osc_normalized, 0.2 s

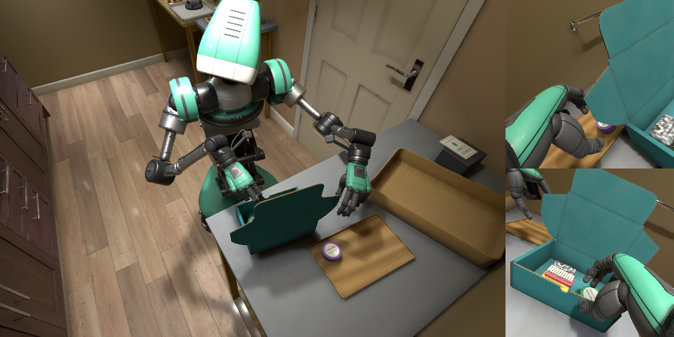R 572 -67 937, 29 32 -90, 95 5 32, 27, tips 15 26 125, 24 68 125, 6 68 125, -10 40 66, -22 39 59. L 723 153 979, 23 -40 -89, -86 33 -38, 50, tips 15 -14 124, 24 -79 125, 7 -79 126, -10 -40 66, -21 -39 59. Base. Camera 1066 -240 1693, -62 21 -76, 34 94 -2

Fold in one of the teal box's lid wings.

[0.007, 0.026, -0.027, 0.000, 0.000, 0.000, 0.43, 0.000, 0.000, 0.000, 0.000, 0.000, 0.000, 0.000, 0.000, 0.000, 0.000, 0.000, 0.000, 0.000, 0.000, 0.000, 0.000, 0.000, 0.000, 0.000, 0.000, 0.000, -0.04, 0.000, 0.000, 0.000, 0.000, 0.000, 0.000, 0.000, 0.000, 0.000, 0.000, 0.000, 0.000, 0.000, 0.000, 0.000, 0.000, 0.000, 0.000]
